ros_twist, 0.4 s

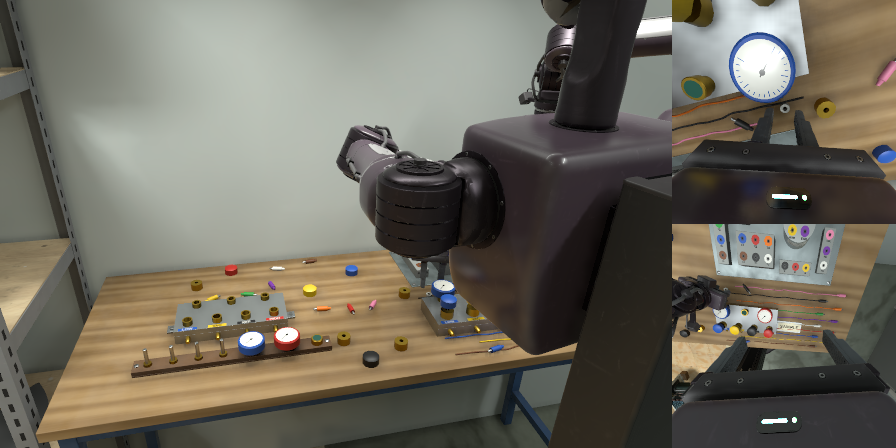R 405 -315 343, 0 0 -100, 0 -100 0, 110. L 466 -95 42, 0 0 -100, 51 86 0, 30. Base. Camera -369 511 673, 84 -34 -42, -38 -93 1

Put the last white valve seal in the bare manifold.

right_twist: {linear: {x: 0.000, y: 0.000, z: 0.000}, angular: {x: 0.00, y: 0.00, z: 0.00}}
right_gripper: {position: 0.110}
left_twist: {linear: {x: 0.002, y: 0.005, z: 0.000}, angular: {x: 0.00, y: 0.00, z: 0.00}}
left_gripper: {position: 0.030}
cmd_vel: {linear: {x: 0.000, y: 0.000}, angular: {z: 0.000}}
